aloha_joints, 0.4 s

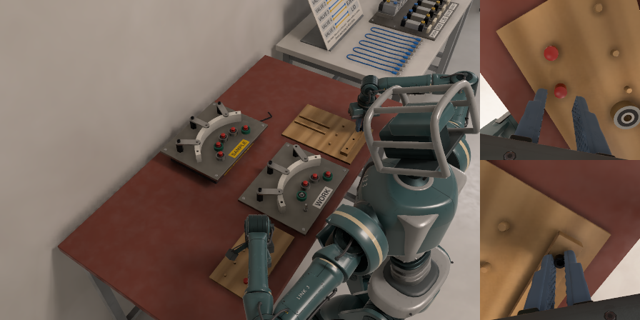R joints 113 75 -122 110 -88 79 -112, 400 -383 29, 0 0 -100, -58 -82 0, 12. L joints 102 98 -106 142 -94 89 -73, 255 341 42, 0 0 -100, 88 -47 0, 30. Torso joints 382. Base. Camera -215 813 1239, 51 -45 -74, -69 -72 -3
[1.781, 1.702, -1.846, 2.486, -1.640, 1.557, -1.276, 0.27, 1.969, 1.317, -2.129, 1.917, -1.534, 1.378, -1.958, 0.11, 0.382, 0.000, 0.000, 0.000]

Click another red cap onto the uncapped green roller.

[1.747, 1.696, -1.872, 2.482, -1.687, 1.517, -1.270, 0.27, 1.970, 1.317, -2.129, 1.917, -1.534, 1.378, -1.957, 0.00, 0.382, 0.000, 0.000, 0.000]
